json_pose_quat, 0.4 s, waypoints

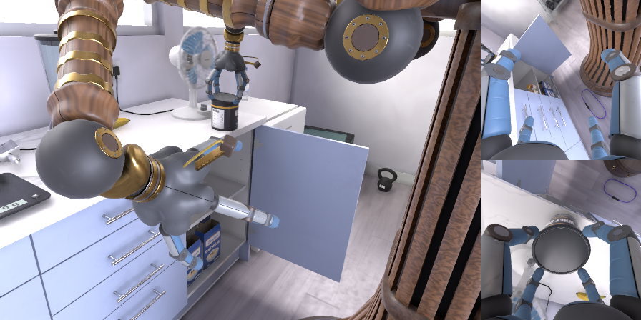R 736 -365 1054, 13 -2 -99, 38 93 3, 120, tips 0 -69 179, 70 0 179, 0 70 179, -69 0 179. L 278 340 1036, -1 -82 -57, -100 -1 4, 195, tips 0 110 179, 110 0 179, 0 -110 179, -110 0 179. Camera -13 748 1335, 47 -79 -39, -85 -53 5
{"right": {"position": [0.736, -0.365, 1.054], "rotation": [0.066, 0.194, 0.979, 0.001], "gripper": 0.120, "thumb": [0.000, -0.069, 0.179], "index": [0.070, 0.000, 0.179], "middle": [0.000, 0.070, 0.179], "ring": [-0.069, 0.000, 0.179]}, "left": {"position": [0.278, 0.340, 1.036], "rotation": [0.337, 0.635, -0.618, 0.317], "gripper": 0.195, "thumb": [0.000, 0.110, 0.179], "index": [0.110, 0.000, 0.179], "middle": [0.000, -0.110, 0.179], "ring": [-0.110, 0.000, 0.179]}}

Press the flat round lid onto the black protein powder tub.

{"right": {"position": [0.743, -0.366, 1.052], "rotation": [0.047, 0.193, 0.980, 0.002], "gripper": 0.105, "thumb": [0.000, -0.064, 0.178], "index": [0.060, 0.000, 0.178], "middle": [0.001, 0.061, 0.178], "ring": [-0.060, 0.000, 0.178]}, "left": {"position": [0.277, 0.341, 1.036]}}
